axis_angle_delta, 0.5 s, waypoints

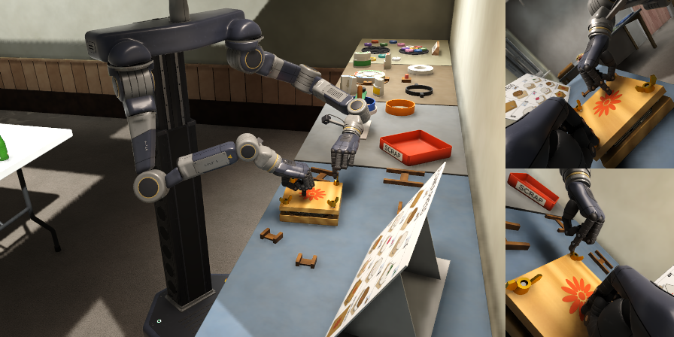R 440 118 920, 16 21 -96, 59 76 26, 0, tips 21 44 80, 17 47 124, 6 44 75, -10 40 66, -22 38 60. L 449 258 933, 13 -31 -94, -35 87 -34, 0, tips 21 -44 80, 18 -48 125, 6 -44 74, -10 -40 67, -22 -39 60. Base. Camera 1378 -848 1658, -70 57 -44, 65 76 -5

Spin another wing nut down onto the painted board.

right position: -0.1 -0.2 -1.4; rotation: -0.85 0.53 -0.01 1.6; thumb: 0.0 0.0 0.0; index: 0.3 -1.3 -0.5; middle: 0.0 0.0 0.0; ring: 0.0 0.0 0.0; little: 0.0 0.0 0.0
left position: 1.2 0.8 0.0; rotation: -0.24 0.44 0.87 0.1; thumb: 0.1 0.0 0.0; index: 0.0 0.3 -0.1; middle: 0.0 0.1 0.0; ring: 0.0 0.0 0.0; little: 0.0 0.0 0.0
base: 0.0 0.0 0.0
